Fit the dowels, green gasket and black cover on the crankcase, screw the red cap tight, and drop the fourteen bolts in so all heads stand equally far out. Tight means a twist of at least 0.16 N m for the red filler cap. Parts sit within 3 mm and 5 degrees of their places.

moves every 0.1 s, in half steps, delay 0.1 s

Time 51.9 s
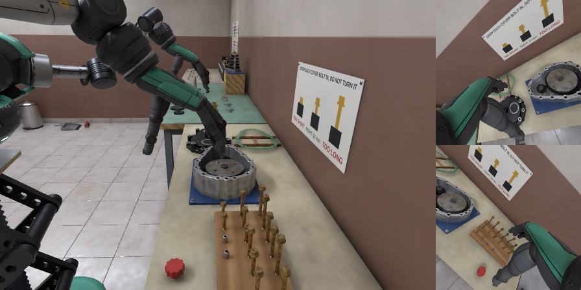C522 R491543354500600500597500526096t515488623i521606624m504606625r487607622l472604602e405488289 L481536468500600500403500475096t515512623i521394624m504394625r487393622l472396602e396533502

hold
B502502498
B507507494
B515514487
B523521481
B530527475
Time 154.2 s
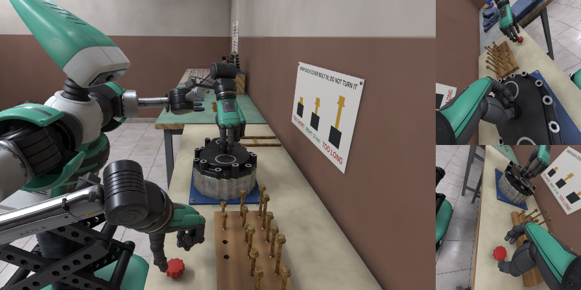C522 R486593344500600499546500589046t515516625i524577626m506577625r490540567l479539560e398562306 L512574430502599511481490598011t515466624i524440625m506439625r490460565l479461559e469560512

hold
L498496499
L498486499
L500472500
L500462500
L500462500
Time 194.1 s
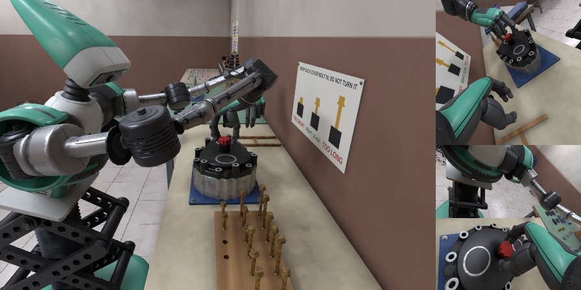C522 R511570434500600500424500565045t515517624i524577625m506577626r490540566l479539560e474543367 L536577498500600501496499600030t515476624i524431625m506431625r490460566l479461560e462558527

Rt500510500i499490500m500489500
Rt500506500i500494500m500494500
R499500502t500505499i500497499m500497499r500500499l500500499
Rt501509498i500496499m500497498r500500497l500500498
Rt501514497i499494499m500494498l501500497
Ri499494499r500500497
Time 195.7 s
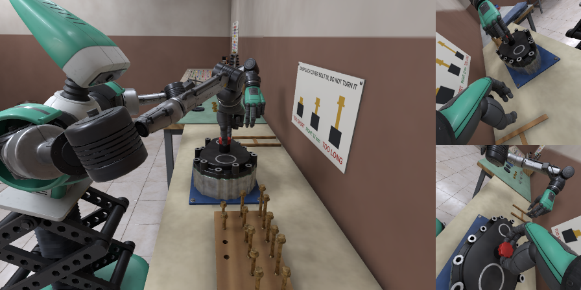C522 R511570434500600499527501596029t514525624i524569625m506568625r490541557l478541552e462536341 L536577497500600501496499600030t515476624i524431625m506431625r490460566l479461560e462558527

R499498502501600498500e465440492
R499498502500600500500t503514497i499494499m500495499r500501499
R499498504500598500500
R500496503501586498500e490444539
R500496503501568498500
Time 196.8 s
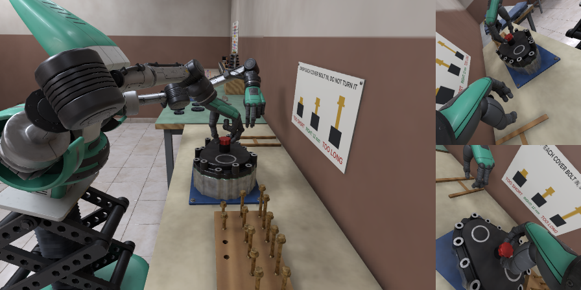C522 R510571434500600500596500528029t513525624i524569625m506569625r490543556l478541551e456518347 L536577497500600501496499600030t515476624i524431625m506431625r490460566l479461560e462558527

R500498503500522500500t506523493i498490498m500491497
R500498503499534502500t507525492i498488497m500489496e500476531
R500498503499542502500
R500496503500546500500
R500496503500548500500
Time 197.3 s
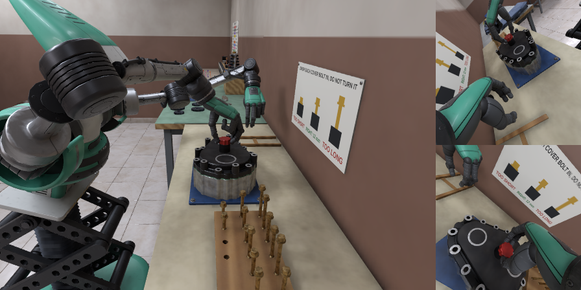C522 R510571434500600500600500505028t513526624i524568625m506568625r490543556l478541551e456514353 L536577497500600501496499600030t515476624i524431625m506431625r490460566l479461560e462558527

R500498503499548502500t509524493
R500498503499548502500e503480552
R502496501499548502500
R502496501500548500500t512524492
R500498500498542499500
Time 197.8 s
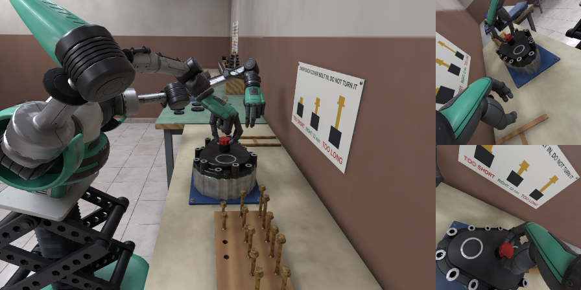C522 R510571435499600500594501466027t510526624i524567625m507569625r490543556l478541551e457510364 L536577498500600501496499600030t515476624i524431625m506431625r490460566l479461560e462558527

R500498500500534500500
R500496500499520502500t514525492m499488496
R500496500499510502500
Rt502520494i499491498m500488496
R500500497m500487495
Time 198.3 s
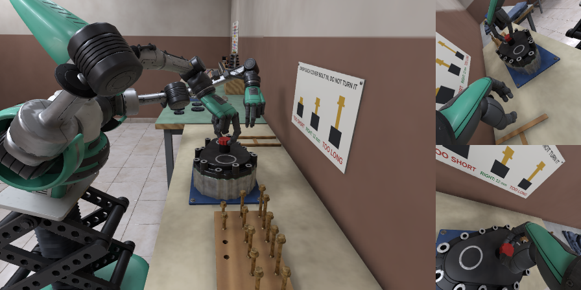C522 R511571435499600500586501449017t523534622i523564624m505568626r490543556l478541551e458510369 L536577498500600501496499600030t515476624i524431625m506431625r490460566l479461560e462558527

Rt494515495
Rt494516495i499493498m500486494
Rt494513496m500487495
Rt494511497i499496499m500488495
Rt493507498i499499500m501489496
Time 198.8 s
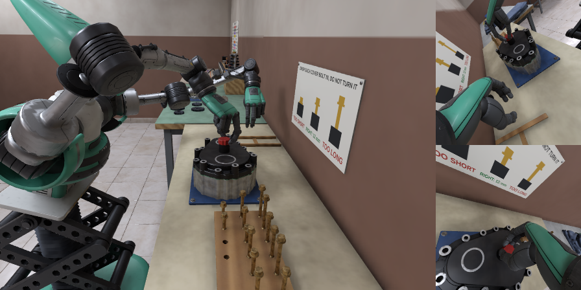C522 R511570436500600501586501448011t524537622i524558623m505568627r490543556l478541551e458510369 L536577498500600501496499600030t515476624i524431625m506431625r490460566l479461560e462558527

Rt492503499i499501501m501492497
Rt492501500i500503501m501494498r500500501
Rt492492501i500509502m500501499r500498505l501499504
Rt492485501i500514501m500508499r499500507l500499506
Rt493485501i500514501m500509500r500498508l501498507
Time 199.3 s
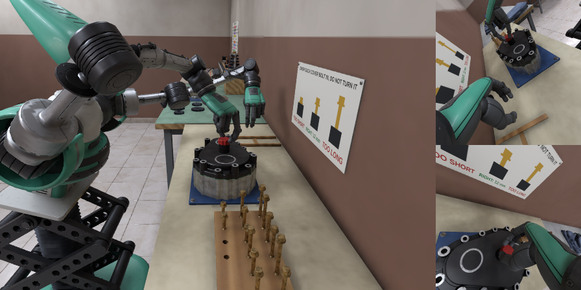C522 R511570435500600500585500448023t521530624i524565625m506569625r490542559l478541553e457510369 L536577498500600501496499600030t515476624i524431625m506431625r490460566l479461560e462558527

Ri500509500l501499504
Rm500503500r500499504l501499503
hold
Rr500500501
hold
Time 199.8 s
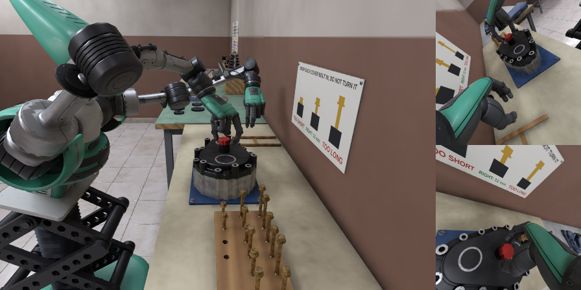C522 R511571435499600500586500448045t515517625i524577625m506577625r490540566l479539560e458510369 L536577497500600501496499600030t515476624i524431625m506431625r490460566l479461560e462558527

hold
R500490500
R498476499
R498468499
R498470499
R499480502
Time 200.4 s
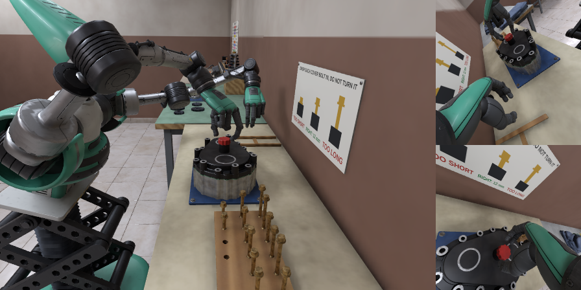C522 R510566435499600500586500448045t515517625i524577625m506577625r490540566l479539560e457509368 L536577497500600501496499600030t515476624i524431625m506431625r490460566l479461560e462558527

hold
hold
hold
R500472500t500504500i500496500m500497500e490490502
R502450494t500506500i500491500m500491500
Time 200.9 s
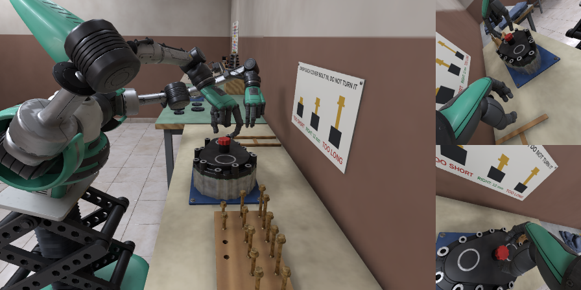C522 R510563435499600500586501448044t515517625i524576625m506576625r490540566l479539560e456508369 L536577497500600501496499600030t515476624i524431625m506431625r490460566l479461560e462558527

R513456466501492498500t500506500i500495500m500490500e498508462
R526490433500484497500t500505500i500494500m500495500
R536516405498480499500t500505500i500496500m500497500
R538528399498478499500t500503500i500498500
R537532400500478497500t501510498i499495499m500494499r500500498l500500498
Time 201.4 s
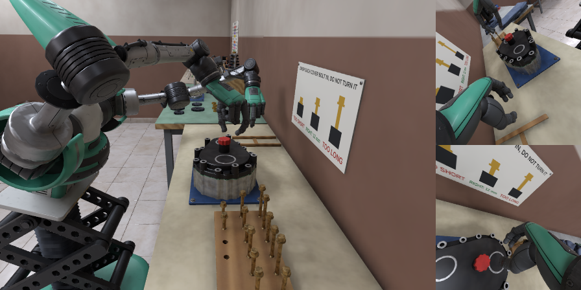C522 R517561419500600500591499460026t515525625i524567626m506567625r490540566l479539560e455513352 L536577497500600501496499600030t515476624i524431625m506431625r490460566l479461560e462558527

R537532400498478496500t500502500i500499500m500499500r500499500l500500499e476540411
R537532400498478496500m500501500e472542419
R537532400498476499500r500500501l500500501e470544424
R538534399498476499500i500501500e469550429
R537536403500478497500e468546439
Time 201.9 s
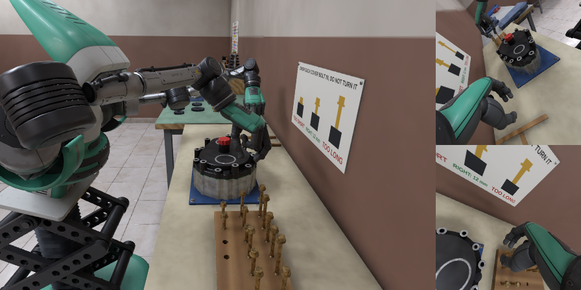C522 R527569394503600499598497479023t515528625i524566625m506566625r490540566l478539559e448524332 L536577497500600501496499600030t515476624i524431625m506431625r490460566l479461560e462558527

R529546425498484496500e476542454
R519554450500490497500
R507558477
R504548493500498500500
R500528500
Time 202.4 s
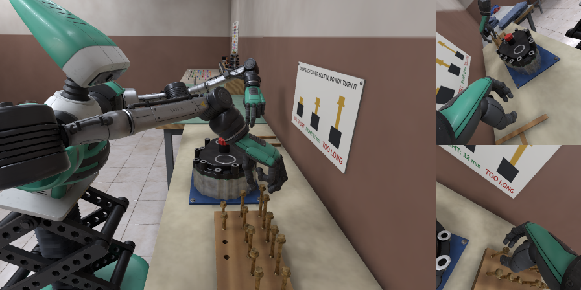C522 R532581382504600499599496487024t515528625i524566625m506566625r490540566l478539560e445533324 L536577497500600501496499600030t515476624i524431625m506431625r490460566l479461560e462558527

R499510502
hold
hold
hold
Rt500504500i500497500m500498500
R500500500t500506500i500495500m500495500
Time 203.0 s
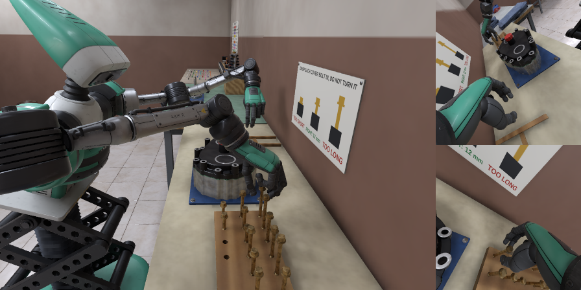C522 R532583382504600499599496488023t515528625i524566625m506566625r490540566l478539560e445533324 L536577497500600501496499600030t515476624i524431625m506431625r490460566l479461560e462558527

Rt500506500i500495500
Rt500506500i500495500m500495500
Ri500495500m500495500
Rt500504499i500498500m500499500
Rt501508498i499496499m500497499r500500498l501501498
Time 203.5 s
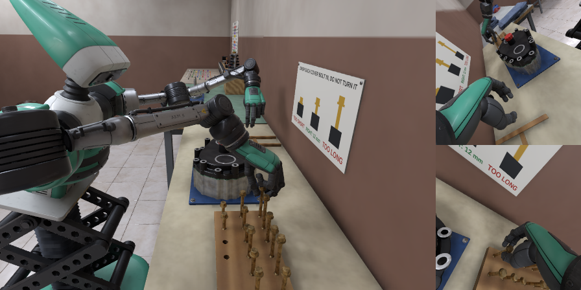C522 R532583382504600499599496488007t515536625i524558625m506559625r490540566l478539560e445533324 L536577497500600501496499600030t515476624i524431625m506431625r490460566l479461560e462558527

Rt500500499i500499500m500499500r499500500l501500500
Rt500498500
Rt499496501r500500501
hold
hold
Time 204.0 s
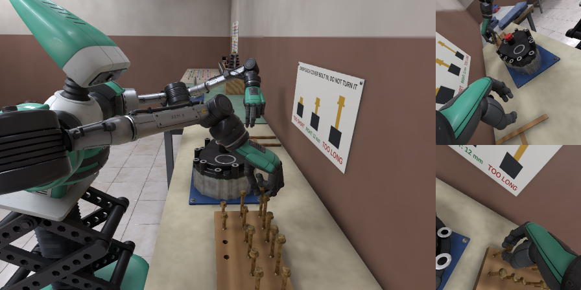C522 R532583382504600499599496488006t515536624i524557625m506558625r490540566l479539560e445533324 L536577497500600501496499600030t515476624i524431625m506431625r490460566l479461560e462558527

hold
hold
hold
hold
R500474500
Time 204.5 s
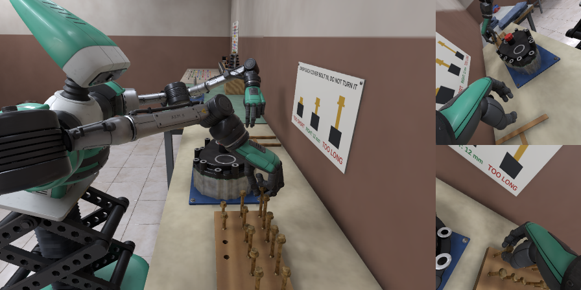C522 R532583382504600499599496488007t515536625i524557625m506558625r490540566l479539560e445533324 L536577497500600501496499600030t515476624i524431625m506431625r490460566l479461560e462558527

R500446500
R499418502e494474508
R497408503e496466515
R497400516e502466520
R496404533500498500500e515476526
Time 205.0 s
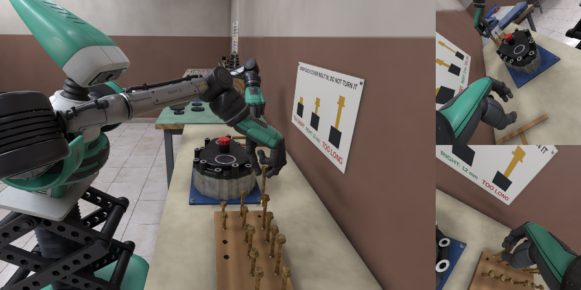C522 R532564383504600499599496488007t515536625i524557626m506558625r490540566l479539560e444527327 L536577497500600501496499600030t515476624i524431625m506431625r490460566l479461560e462558527

R494426566500494500500
R492454590500492500500
R491474607500492500500
R491478610500492500500
R489478612500492500500e527466567
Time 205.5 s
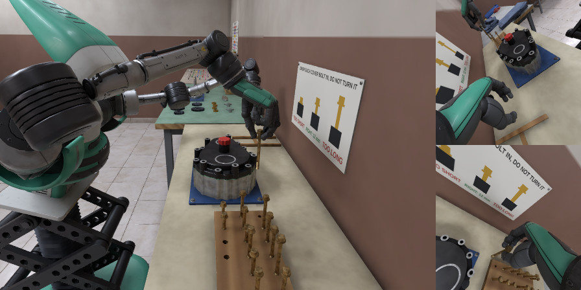C522 R530552405504600499600496494007t515536625i524557626m506558625r490540566l479539560e452521339 L536577498500600501496499600030t515476624i524431625m506431625r490460566l479461560e462558527

R488478610501492498500
R488480610500492497500
R489480609500492500500
R491480610500492500500e521480583
R491484607501492498500e515482581
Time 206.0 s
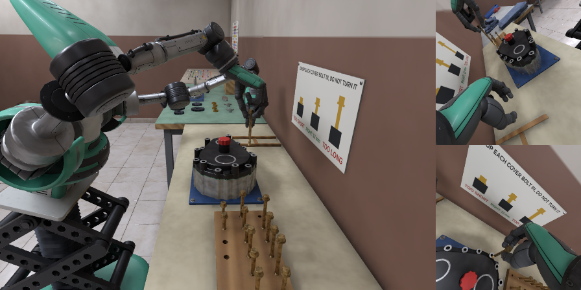C522 R527548433504600499600496501007t515536625i524557626m506558625r490540566l479539560e459515359 L536577497500600501496499600030t515476624i524431625m506431625r490460566l479461560e462558527

R489506593501492498500e514492567
R492530569501494498500e515504547
R496544539e512510520
R500544513
R500528500
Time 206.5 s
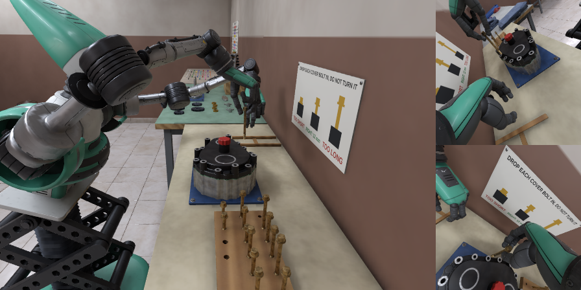C522 R525554448505600500600495505007t515536625i524557626m506558625r490540566l479539560e462515369 L536577498500600501496499600030t515476624i524431625m506431625r490460566l479461560e462558527

hold
hold
hold
hold
R497502500
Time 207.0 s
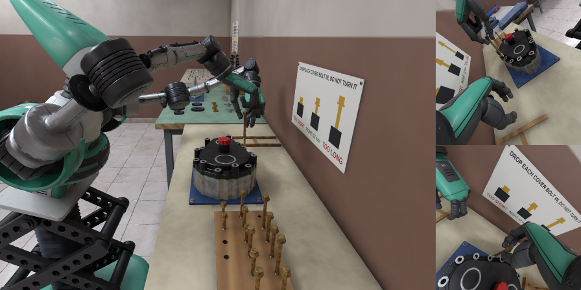C522 R525556448505600500600495505007t515536625i524557626m506558625r490540566l479539560e462515368 L536577498500600501496499600030t515476624i524431625m506431625r490460566l479461560e462558527

R493506502
R495510503
R496510502
hold
hold
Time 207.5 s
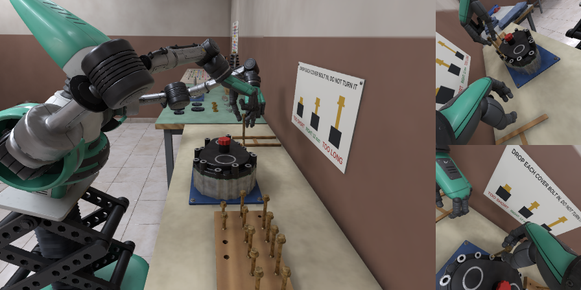C522 R525558448505600500600495505007t515536625i524557626m506558625r490540566l479539560e462516368 L536577498500600501496499600030t515476624i524431625m506431625r490460566l479461560e462558527

hold
hold
hold
hold
hold
